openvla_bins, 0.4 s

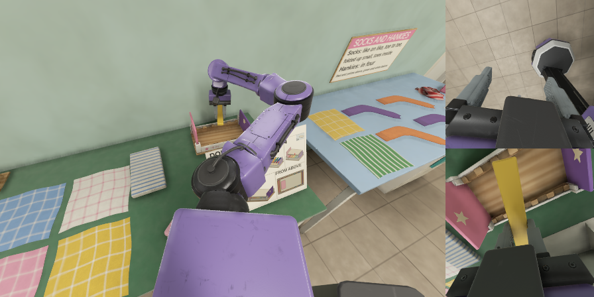R -13 -161 796, 0 67 74, 100 -2 2, 27. L -253 621 -108, 0 67 74, 7 -74 67, 94. Base. Head -86 48. Camera 687, 0 -67 -74

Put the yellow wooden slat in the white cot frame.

132 137 172 128 98 96 60 128 128 128 128 128 128 255 128 128 128 128 128
